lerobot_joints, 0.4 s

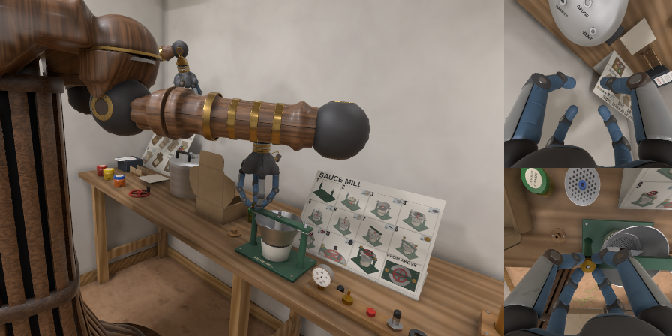R joints 55 90 -94 131 87 -87 -165, 516 -196 949, 0 0 -100, -50 -87 0, 27, tips 0 -22 179, 23 0 179, 0 25 179, -25 0 179. L joints 83 100 -66 110 91 -98 40, 607 546 1229, 29 17 -94, -93 -18 -32, 69, tips 0 45 179, 45 0 179, 0 -44 179, -44 0 178. Torso joints 283. Base. Camera -72 -902 1304, 60 76 -25, 80 -60 8
{"right_j1.pos": 55.4, "right_j2.pos": 89.7, "right_j3.pos": -93.9, "right_j4.pos": 130.8, "right_j5.pos": 86.9, "right_j6.pos": -87.2, "right_j7.pos": -164.6, "right_grip.pos": 14, "right_thumb_x.pos": 0.0, "right_thumb_y.pos": -22.2, "right_thumb_z.pos": 179.1, "right_index_x.pos": 22.7, "right_index_y.pos": -0.1, "right_index_z.pos": 178.8, "right_middle_x.pos": -0.2, "right_middle_y.pos": 24.7, "right_middle_z.pos": 178.8, "right_ring_x.pos": -24.9, "right_ring_y.pos": -0.4, "right_ring_z.pos": 179.0, "left_j1.pos": 83.2, "left_j2.pos": 100.3, "left_j3.pos": -66.4, "left_j4.pos": 110.2, "left_j5.pos": 91.0, "left_j6.pos": -97.9, "left_j7.pos": 39.8, "left_grip.pos": 36, "left_thumb_x.pos": 0.0, "left_thumb_y.pos": 44.5, "left_thumb_z.pos": 178.8, "left_index_x.pos": 44.6, "left_index_y.pos": 0.0, "left_index_z.pos": 178.5, "left_middle_x.pos": -0.1, "left_middle_y.pos": -44.5, "left_middle_z.pos": 178.6, "left_ring_x.pos": -44.1, "left_ring_y.pos": -0.3, "left_ring_z.pos": 178.5, "t1.pos": 283.0, "forward.pos": 0.0, "left.pos": 0.0, "turn_left.pos": 0.0}

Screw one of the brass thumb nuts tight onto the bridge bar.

{"right_j1.pos": 55.4, "right_j2.pos": 89.0, "right_j3.pos": -93.6, "right_j4.pos": 130.8, "right_j5.pos": 86.7, "right_j6.pos": -88.0, "right_j7.pos": -148.4, "right_grip.pos": 5, "right_thumb_x.pos": 0.0, "right_thumb_y.pos": -16.5, "right_thumb_z.pos": 174.1, "right_index_x.pos": 12.6, "right_index_y.pos": -0.1, "right_index_z.pos": 171.9, "right_middle_x.pos": -0.2, "right_middle_y.pos": 14.4, "right_middle_z.pos": 172.6, "right_ring_x.pos": -13.9, "right_ring_y.pos": 0.6, "right_ring_z.pos": 173.0, "left_j1.pos": 83.2, "left_j2.pos": 100.4, "left_j3.pos": -66.3, "left_j4.pos": 110.2, "left_j5.pos": 91.0, "left_j6.pos": -97.9, "left_j7.pos": 39.8, "left_grip.pos": 35, "left_thumb_x.pos": 0.0, "left_thumb_y.pos": 44.5, "left_thumb_z.pos": 179.3, "left_index_x.pos": 44.8, "left_index_y.pos": 0.0, "left_index_z.pos": 178.3, "left_middle_x.pos": -0.1, "left_middle_y.pos": -44.7, "left_middle_z.pos": 178.4, "left_ring_x.pos": -44.4, "left_ring_y.pos": -0.3, "left_ring_z.pos": 178.6, "t1.pos": 282.8, "forward.pos": 0.0, "left.pos": -0.2, "turn_left.pos": 0.0}
